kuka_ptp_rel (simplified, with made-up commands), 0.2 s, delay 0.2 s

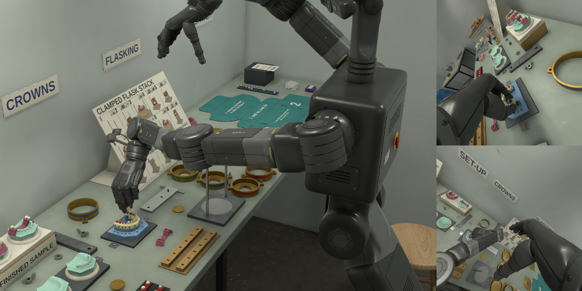R joints 128 4 -83 79 -91 98 -105, 431 72 510, 0 0 -100, 100 0 0, 96, tips 15 -12 123, 21 106 124, 4 106 125, -13 107 122, -28 104 102. L joints 75 -4 -88 28 51 -102 122, 584 144 65, -8 0 -100, 2 -100 0, 4, tips 15 -33 124, 16 -58 126, 7 -45 63, -10 -43 56, -22 -42 51. Torso joints 382. Base. Camera -288 1313 944, 40 -81 -43, -90 -44 0

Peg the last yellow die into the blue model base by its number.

L: PTP_REL {A1 -0.46, A2 -0.67, A3 -0.58, A4 -0.58, A5 -0.87, A6 0.01, A7 1.52}
L: GRIP(0.0)
